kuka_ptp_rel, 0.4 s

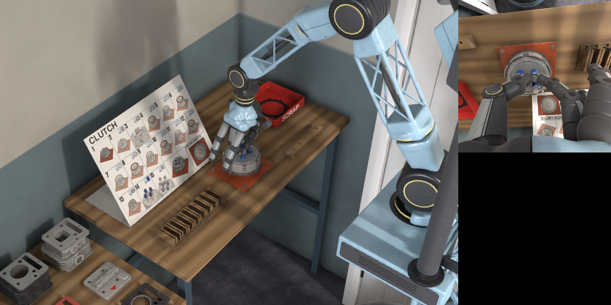R joints -13 25 -10 116 7 40 -86, 633 49 114, 0 0 -100, 10 99 0, 7, tips 0 -16 176, 30 106 171, 0 14 178, -30 106 171. Torso joints 487. Base. Camera -359 1367 1486, 48 -60 -65, -78 -63 1

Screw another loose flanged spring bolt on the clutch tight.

PTP_REL {A1 -8.45, A2 0.90, A3 -10.36, A4 0.15, A5 6.98, A6 0.60, A7 34.40}
GRIP(0.0)
SET_index({index_x 0.0, index_y -4.8, index_z 1.8})
SET_ring({ring_x 0.0, ring_y -4.7, ring_z 2.8})
